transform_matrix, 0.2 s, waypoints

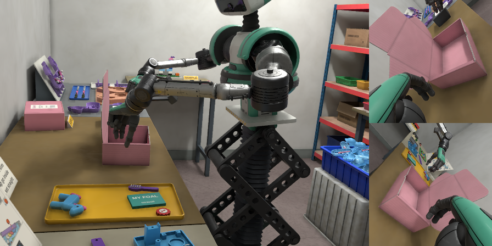R 447 -199 140, 37 25 -89, 15 93 32, 50, tips 15 14 124, 24 79 125, 7 80 126, -10 40 67, -21 39 59. L 504 246 128, 18 -5 -98, -34 94 -11, 50, tips 15 -14 124, 24 -79 125, 6 -79 125, -10 -40 66, -22 -39 60. Base. Camera 545 1435 495, -18 -95 -25, -98 17 6
right matrix: -0.916 0.152 0.371 0.447 0.255 0.934 0.248 -0.199 -0.309 0.322 -0.895 0.140; gripper: 0.050; thumb: 0.015 0.014 0.124; index: 0.024 0.079 0.125; middle: 0.007 0.080 0.126; ring: -0.010 0.040 0.067; little: -0.021 0.039 0.059
left matrix: -0.925 -0.336 0.179 0.504 -0.350 0.935 -0.052 0.246 -0.150 -0.111 -0.982 0.128; gripper: 0.050; thumb: 0.015 -0.014 0.124; index: 0.024 -0.079 0.125; middle: 0.006 -0.079 0.125; ring: -0.010 -0.040 0.066; little: -0.022 -0.039 0.060
base: 0.000 0.000 0.000

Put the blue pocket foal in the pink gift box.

right matrix: -0.908 0.155 0.388 0.446 0.268 0.929 0.256 -0.208 -0.321 0.337 -0.885 0.140; index: 0.024 0.080 0.125
left matrix: -0.854 -0.491 0.171 0.530 -0.498 0.867 0.000 0.285 -0.149 -0.086 -0.985 0.127; little: -0.021 -0.039 0.059
base: 0.000 0.000 0.001
